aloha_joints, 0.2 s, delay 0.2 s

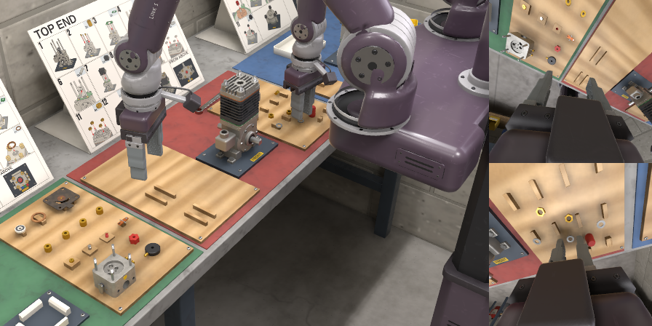R joints 0 47 43 86 -2 4 12, 389 -189 900, 0 0 -100, -17 -99 0, 25. L joints 20 33 30 94 0 23 1, 422 317 1035, 0 0 -100, 34 -94 0, 68. Torso joints 898. Base. Camera -291 1036 1771, 46 -66 -59, -82 -58 2
[0.342, 0.580, 0.521, 1.643, 0.000, 0.393, 0.010, 0.72, 0.001, 0.829, 0.754, 1.496, -0.030, 0.062, 0.201, 0.26, 0.898, 0.000, 0.000, 0.000]

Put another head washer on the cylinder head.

[0.342, 0.579, 0.521, 1.643, 0.001, 0.393, 0.010, 0.72, -0.001, 0.884, 0.757, 1.450, -0.044, 0.049, 0.217, 0.26, 0.898, 0.000, 0.000, 0.000]
